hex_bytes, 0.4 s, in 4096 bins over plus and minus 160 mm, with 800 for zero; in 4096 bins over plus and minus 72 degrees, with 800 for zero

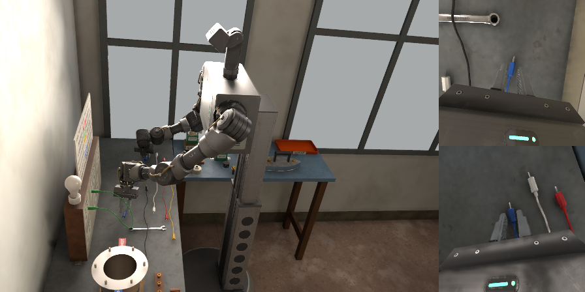R -286 1286 1895, 2 89 46, 100 0 -4, 22. L -308 1287 1407, -1 93 -37, -100 0 4, 22. Base. Camera 1317, 6 52 85, 99 -12 0

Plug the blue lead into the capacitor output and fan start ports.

7C27F587D800800800CD97D68038788007F97FFCDA800800800
